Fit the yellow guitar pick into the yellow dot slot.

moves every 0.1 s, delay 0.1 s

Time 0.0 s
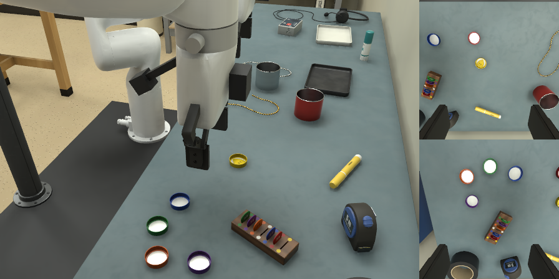C536 R499588364500600500528500596089e400527322 L512575427500600500528500596089e448529510

hold
L500508499501499505500
L500521497501496512500
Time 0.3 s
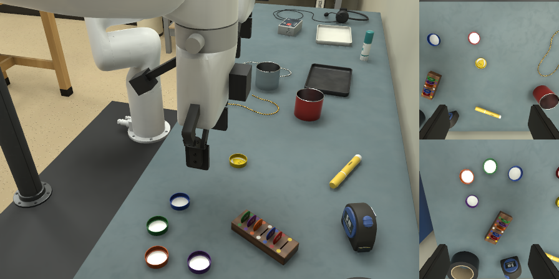C536 R499588364500600500528500596089e400527322 L512575427499600500528500596089e448529509

L501531495502495517500
L501532495502494518500
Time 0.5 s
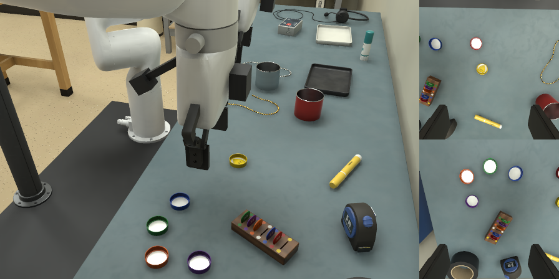C536 R499588364500600500528500596089e400527322 L512581426489599501525502597089e450528507

L501531495502494518500
L501533496502494518467
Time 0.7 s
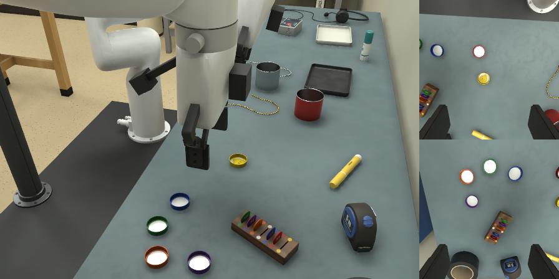C536 R499588364500600500528500596089e400527322 L512587424477597502521503598089e453527501

L500532495502495519500
L500533495502495519500
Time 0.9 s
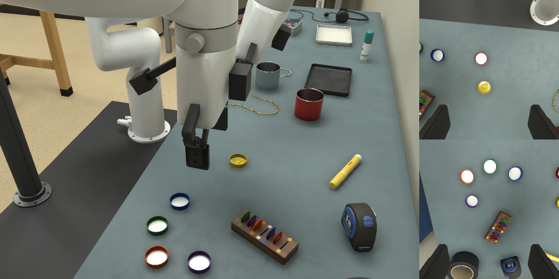C536 R499588364500600500528500596089e400527322 L512593424465593502516504599085e456527495

L501532495502494518500
L502533495502494518500
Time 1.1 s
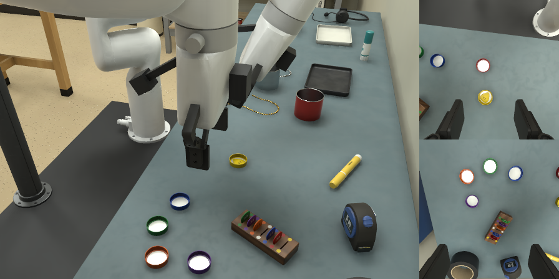C536 R499588364500600500528500596089e400527322 L512600423452588502512504599056e460527488

L501534495502494519500
L501534495502494519500
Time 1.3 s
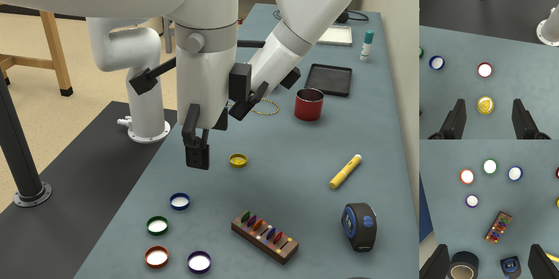C536 R499588364500600500528500596089e400527322 L513607421441581501508504600056e464528480

L502533496502494519500
L501533494501494518500
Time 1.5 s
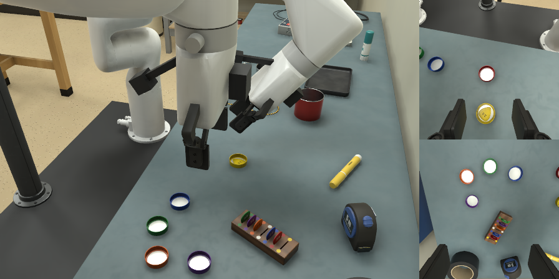C536 R499588364500600500528500596089e400527322 L513612421434575500504503600056e470530472

L501533495501494518500
L502534496502494519500
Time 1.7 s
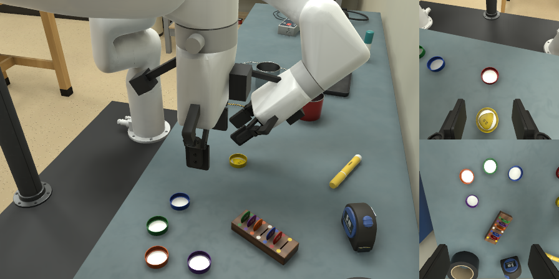C536 R499588364500600500528500596089e400527322 L513618420425566498500502600056e476534465

L501527497502496515500
L500513498
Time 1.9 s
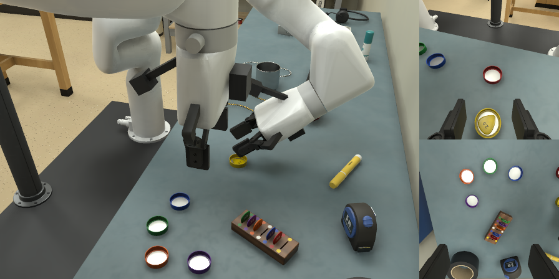C536 R499588364500600500528500596089e400527322 L514627419415553496495500600056e483540459

hold
hold
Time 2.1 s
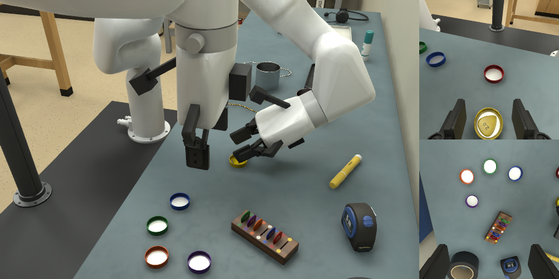C536 R498588364500600500528500596089e400527322 L514629418414550495494500600056e486543456

hold
L499506500e499502496
L500512500e501504494
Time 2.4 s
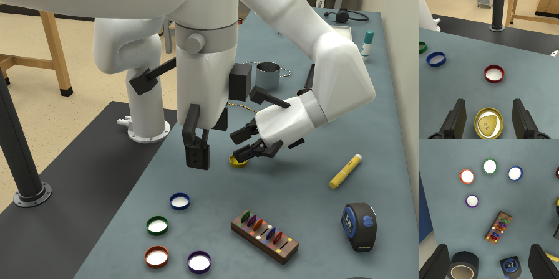C536 R499588364500600500528500596089e400527322 L514629418414550495494500600056e486543456

L499515500e503506493
L501513500
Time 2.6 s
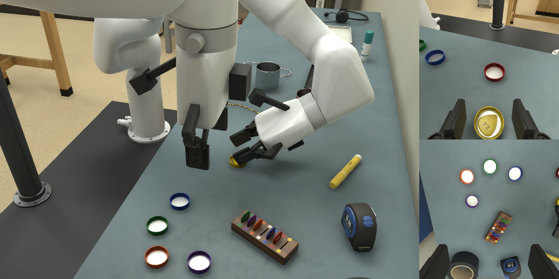C536 R499588364500600500528500596089e400527322 L513631418414550495494500600056e486544455

L500509500
hold
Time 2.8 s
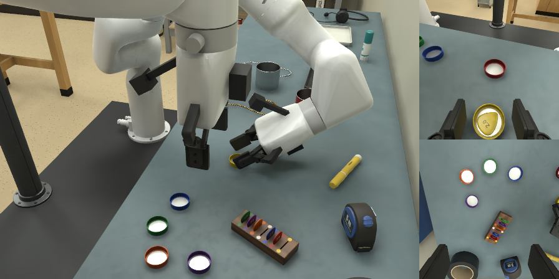C536 R499588364500600500528500596089e400527322 L514633418414550495494500600056e487545454

L500500500
L500500500500500500476
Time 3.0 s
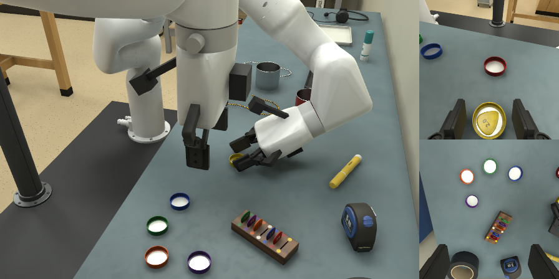C536 R499588364500600500528500596089e400527322 L514635418414550495494500600056e487546454

hold
hold
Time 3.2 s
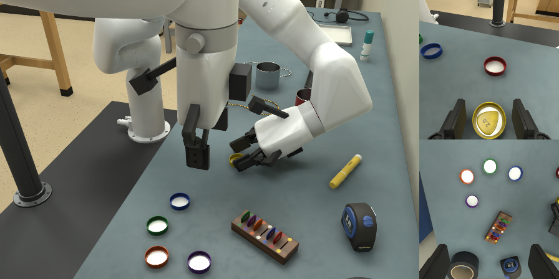C536 R499588364500600500528500596089e400527322 L514635418414550495494500600054e487546454

hold
hold
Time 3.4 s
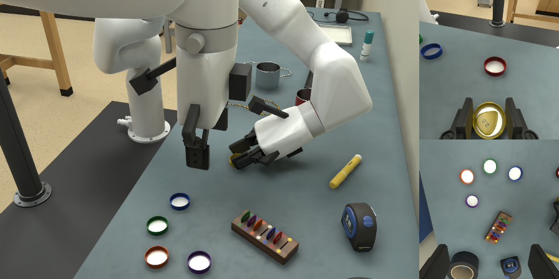C536 R499588364500600500528500596089e400527322 L514635418414550495494500600039e487546454

hold
L499491500502498495500
L498483501503497489490
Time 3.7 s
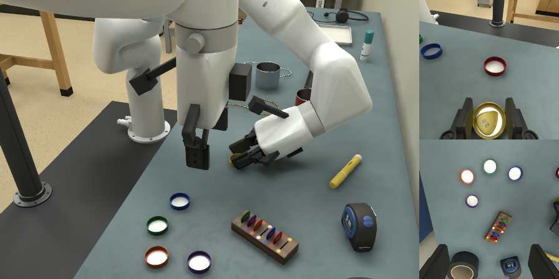C536 R499588364500600500528500596089e400527322 L514635418414550495494500600039e487546454

L497481504504497484500
L495490509506497483500
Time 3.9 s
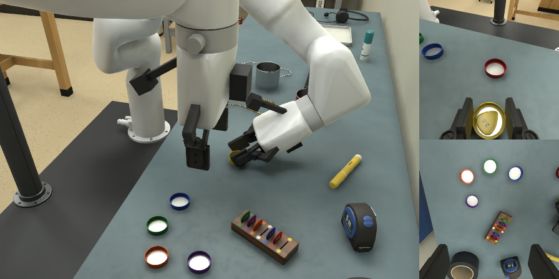C536 R499588364500600500528500596089e400527322 L513633418415553494492498600039e483542457

L493495511507497482500
L494496511506496480500
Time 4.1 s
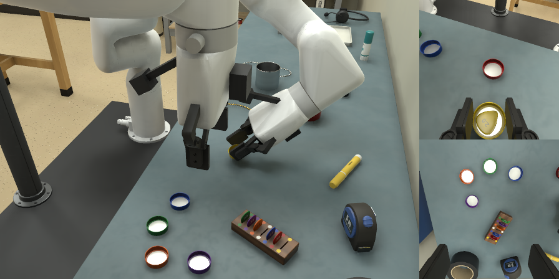C536 R499588364500600500528500596089e400527322 L512629419422563494490496599039e477536462

L493497511506496480500
L494497512506496480500
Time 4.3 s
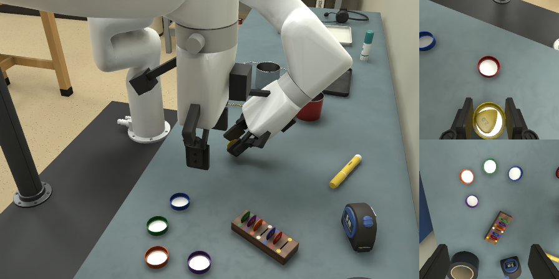C536 R499588364500600500528500596089e400527322 L511628422431572496487493599039e470531469

L494497511507497480500
L494498511507497480500
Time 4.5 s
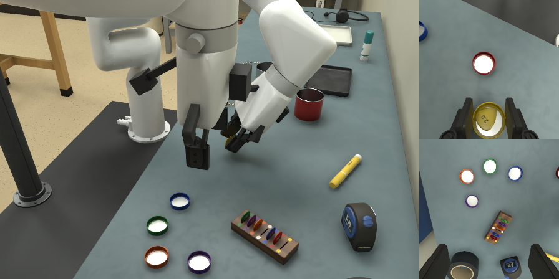C536 R499588364500600500528500596089e400527322 L510628424442581497482491598039e465528479

L494498511506497481500
L494498512506496480500
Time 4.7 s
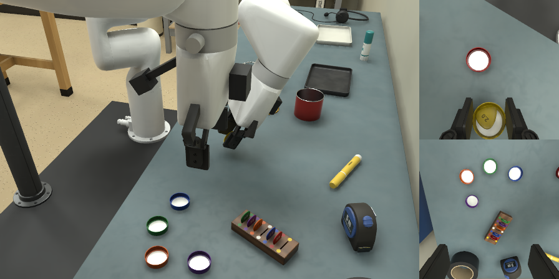C536 R499588364500600500528500596089e400527322 L509627426453588500478489597039e460527488

L494498512507496480500
L494498512507496480500
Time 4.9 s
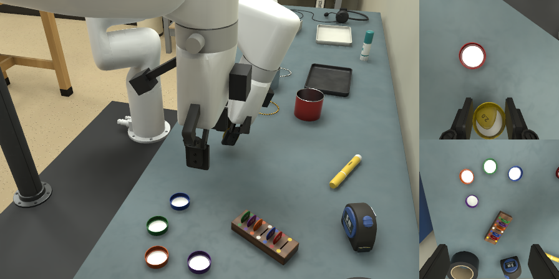C536 R499588364500600500528500596089e400527322 L507627429469595503473488596039e456527497

L495498512507496481500
L494498512506496481500
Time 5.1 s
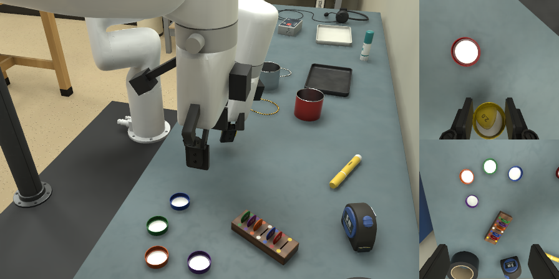C536 R499588364500600500528500596089e400527322 L506627432482598507468487594039e453527503

L495499511507497481500
L495500511507497481500
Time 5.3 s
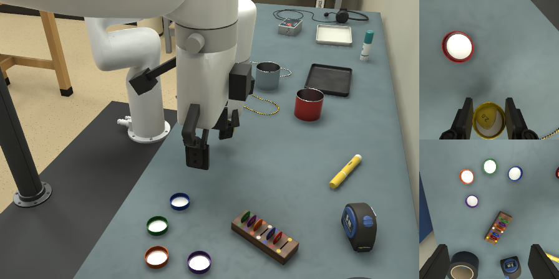C536 R498588364500600500528500596089e400527322 L505626434492599510465487593039e449529508

L496502510507496481500
L496504510506496481500
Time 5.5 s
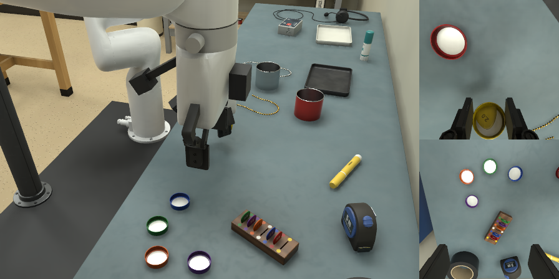C536 R499588364500600500528500596089e400527322 L504626436505599515461488591039e445530512

L497505508506496481500
L497507507507496481500
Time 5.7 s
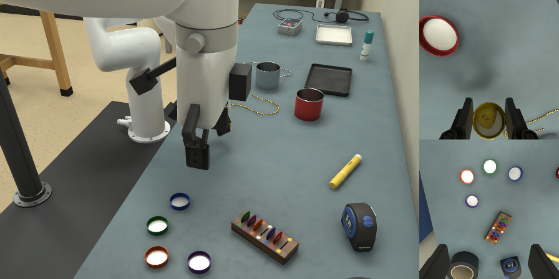C536 R499588364500600500528500596089e400527322 L503627439520596521456490589039e442531514

L497508507507496480500
L497509507507496480500
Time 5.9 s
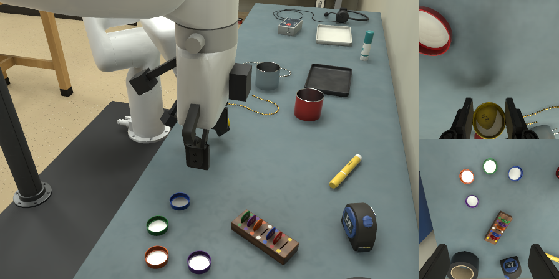C536 R499588364500600500528500596089e400527322 L503628440532591526452492587039e441531513

L498509507506496481500
L499509506506497483500
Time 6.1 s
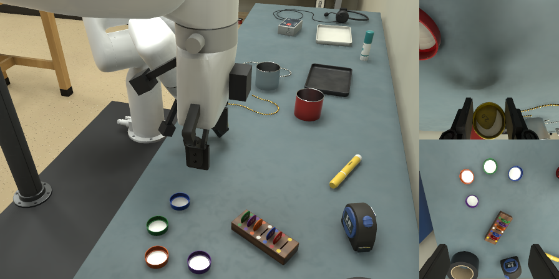C536 R499588364500600500528500596089e400527322 L502630442543585531449495586039e440531511

L500506506505498486500
L502504504503498490500
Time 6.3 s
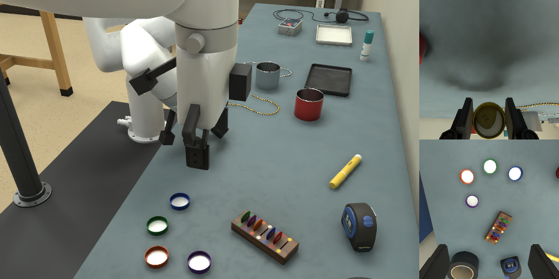C536 R499588364500600500528500596089e400527322 L502632443550579535446497584039e440529507

L503502504502499495500
L505501504
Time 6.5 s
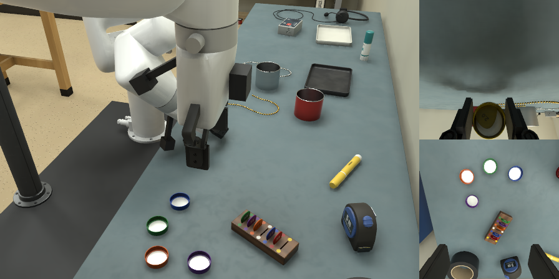C536 R499588364500600500528500596089e400527322 L502633444558572539445500583039e440529505

L505498504501500498500
L506495504503500496500
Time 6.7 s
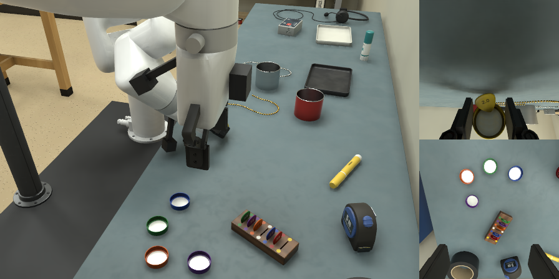C536 R499588364500600500528500596089e400527322 L503633444559571539445500583039e440529504

L505491503505500492500
L505488502506500490500
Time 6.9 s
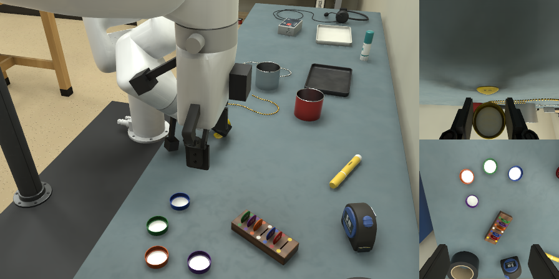C536 R499588364500600500528500596089e400527322 L504632445561569540445500583039e440529504

L502491501505500493500
L501496500502500497500
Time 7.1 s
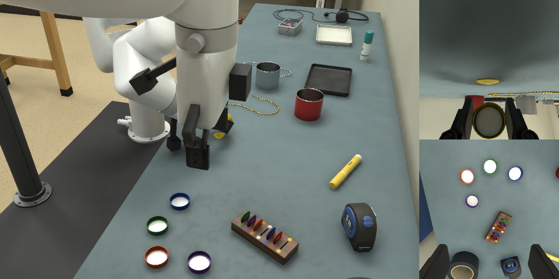C536 R499588364500600500528500596089e400527322 L505630446565563543445500583039e440528502

hold
hold
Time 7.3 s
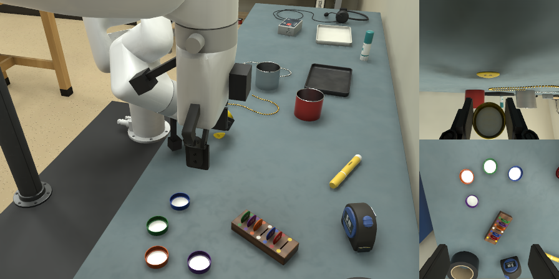C536 R499588364500600500528500596089e400527322 L505629446567560544445500583039e441528501

hold
L498499497497501508500e500502513
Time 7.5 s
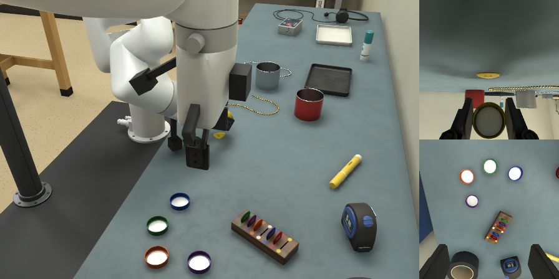C536 R499588364500600500528500596089e400527322 L506629446567560544445500583039e441528501

L497498494494502515500
L498497492493503519500
